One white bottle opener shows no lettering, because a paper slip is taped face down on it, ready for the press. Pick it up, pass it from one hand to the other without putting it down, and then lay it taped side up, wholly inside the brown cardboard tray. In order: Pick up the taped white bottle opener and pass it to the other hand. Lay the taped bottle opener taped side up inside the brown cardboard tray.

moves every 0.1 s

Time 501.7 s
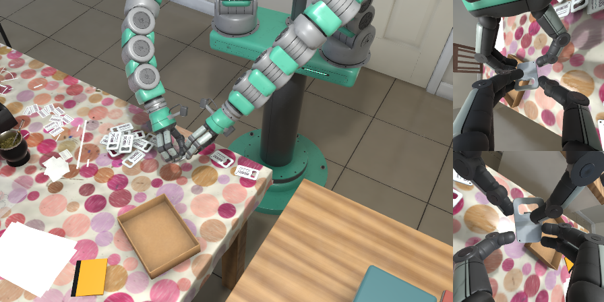C549 R468744457541568439477443421038t500471630i512527631m488526631e446662552 L477738459433567470537566565028t500524645i512484644m488472647e567650502

Rt500493502i500508502m500508502
Rt500495502i500506502
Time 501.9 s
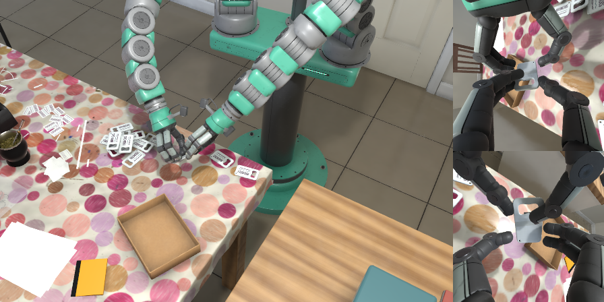C549 R468744457541568439477443421046t500467630i512531632m488531632e446662552 L477738459433567470537566565028t500523645i512485644m488472647e567650502

hold
R499500500 L501500500501500500500
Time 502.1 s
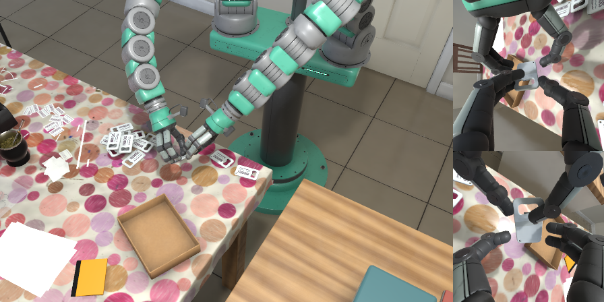C549 R468744457541568439477443421052t500465632i512534633m488534633e446662552 L477738459433567470537566565027t500523645i512486644m488472647e567650502

R495499501 L503499497502498500500
R491497504 L504499493503496501500
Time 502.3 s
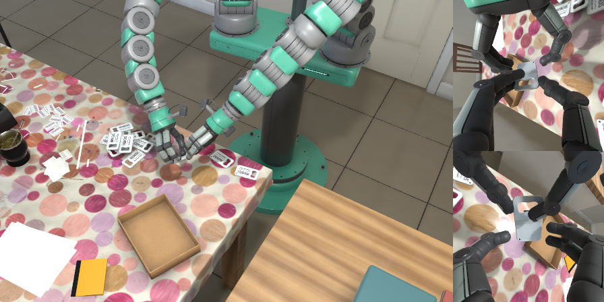C549 R467743457541568439477443421052t500464632i512534633m488534633e446662552 L477738459433568470536565566027t500523645i512486644m488472647e567650502

R485495508 L501500485505493503500
R480493510 L495502476508490505500
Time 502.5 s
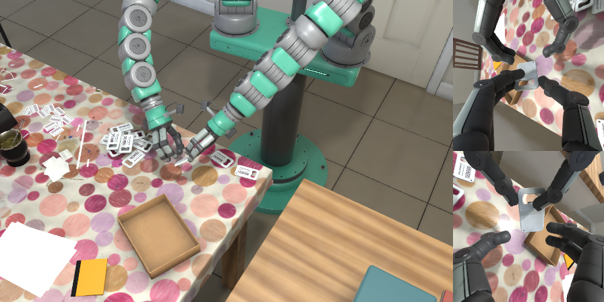C549 R464742459541568439477443421052t500464632i512534633m488534633e444661554 L478738456433568469532564570027t500523645i512486644m488472647e567650501

R475490513 L489503469509487506500
R473489515e485491512 L486504467510486506500
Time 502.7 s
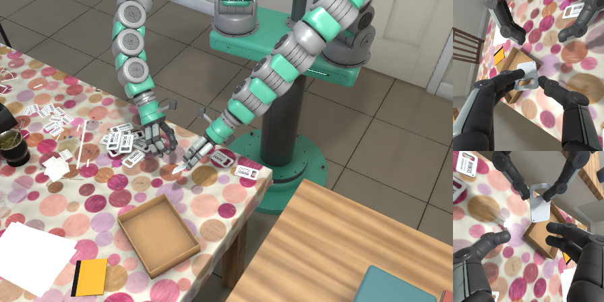C549 R459740461541567438477443422052t500464632i512534633m488534633e441660557 L476738450433567468523559577027t500523645i512486644m488472647e565653499

R472489515e485489511 L484506467510485506500
R472488515 L483507468510485507500
